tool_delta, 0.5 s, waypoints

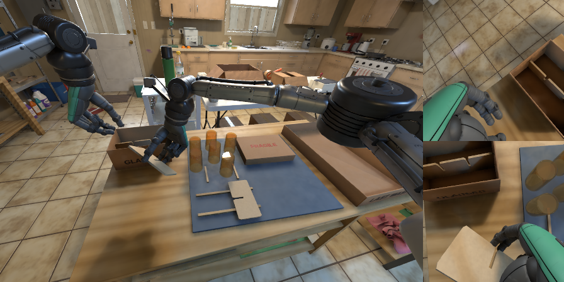R -151 317 319, -52 65 -55, 19 72 67, 71, tips 15 4 124, 23 90 125, 6 90 125, -10 43 56, -22 41 51. L -270 244 375, 48 86 18, 85 -51 13, 18, tips 15 -30 125, 24 -63 126, 6 -63 126, -10 -41 66, -22 -39 60. Base. Head -14 28. Camera 490, 2 61 79, 100 -4 0

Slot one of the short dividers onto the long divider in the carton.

R533486500503520540485t501512500i500494500m500495500r500500500l500500500 L478507486492507473500t500500500i500501500m500501500r500500499l501499499 B500500500
